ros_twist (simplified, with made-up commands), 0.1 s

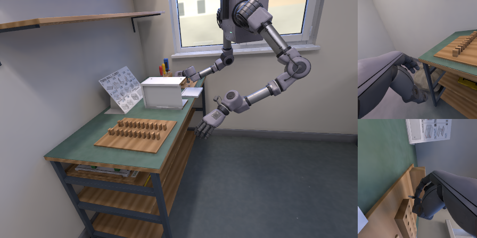R 412 -526 859, 6 -74 -67, 97 -11 20, 0, tips 16 37 108, 21 52 109, 5 45 64, -12 42 58, -28 39 52. L 331 432 878, 42 -13 -90, -71 -66 -24, 65, tips 15 -6 124, 24 -87 125, 5 -87 125, -14 -86 122, -36 -87 109. Base. Camera 436 1278 1417, 1 -88 -47, -99 5 -11

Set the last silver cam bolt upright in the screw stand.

right_twist: {linear: {x: -0.024, y: -0.066, z: 0.011}, angular: {x: -0.10, y: -0.07, z: 0.08}}
right_gripper: {position: 0.000}
right_thumb: {thumb_x: 0.000, thumb_y: 0.000, thumb_z: 0.000}
right_index: {index_x: 0.000, index_y: 0.000, index_z: 0.000}
right_middle: {middle_x: 0.000, middle_y: 0.000, middle_z: 0.000}
right_ring: {ring_x: 0.000, ring_y: 0.000, ring_z: 0.000}
right_little: {little_x: 0.000, little_y: 0.000, little_z: 0.000}
left_twist: {linear: {x: 0.000, y: 0.000, z: 0.000}, angular: {x: 0.00, y: 0.00, z: 0.00}}
left_gripper: {position: 0.065}
left_thumb: {thumb_x: 0.000, thumb_y: 0.000, thumb_z: 0.000}
left_index: {index_x: 0.000, index_y: 0.000, index_z: 0.000}
left_middle: {middle_x: 0.000, middle_y: 0.000, middle_z: 0.000}
left_ring: {ring_x: 0.000, ring_y: 0.000, ring_z: 0.000}
left_little: {little_x: 0.000, little_y: 0.000, little_z: 0.000}
cmd_vel: {linear: {x: 0.000, y: 0.000}, angular: {z: 0.00}}
